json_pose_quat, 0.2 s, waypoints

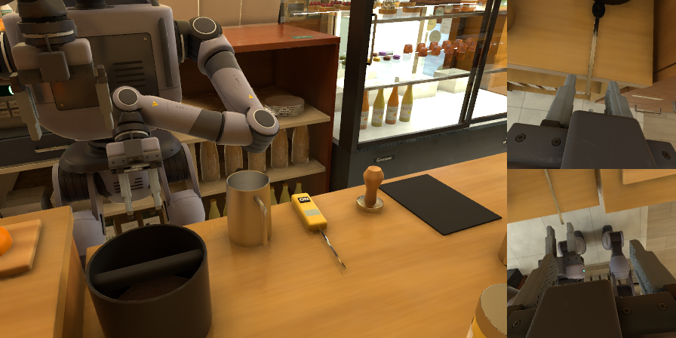R 432 -53 1026, 0 0 -100, 0 -100 0, 94. L 418 28 852, 70 -2 -72, -2 -100 1, 40. Camera 1041 24 1221, -84 30 -46, 35 94 -3
{"right": {"position": [0.432, -0.053, 1.026], "rotation": [0.000, 1.000, -0.001, 0.000], "gripper": 0.094}, "left": {"position": [0.418, 0.028, 0.852], "rotation": [0.008, 0.927, -0.005, 0.376], "gripper": 0.040}}

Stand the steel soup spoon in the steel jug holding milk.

{"left": {"position": [0.420, 0.029, 0.850], "rotation": [0.009, 0.926, -0.006, 0.377]}}
